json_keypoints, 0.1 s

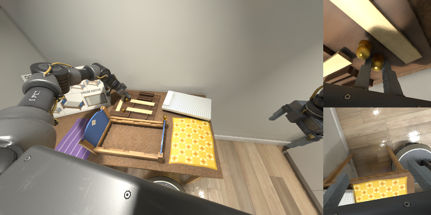R 450 -397 243, 0 0 -100, -98 -18 0, 110. L 658 437 36, 29 -31 -91, 73 68 0, 21. Base. Camera 125 20 638, 62 16 -77, 26 -97 0
{"right": {"points": [450.0, -397.0, 362.8, 513.7, -385.1, 242.7, 385.8, -408.4, 242.9]}, "left": {"points": [623.3, 474.3, 144.9, 673.1, 450.9, 36.2, 643.0, 423.0, 36.2]}, "base": [0.0, 0.0, 0.000]}

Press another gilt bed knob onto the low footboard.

{"right": {"points": [449.7, -397.0, 362.9, 513.5, -385.1, 242.8, 385.6, -408.4, 242.9]}, "left": {"points": [623.1, 474.2, 145.3, 665.4, 443.9, 36.7, 650.5, 430.1, 36.7]}, "base": [-0.1, 0.0, 0.000]}
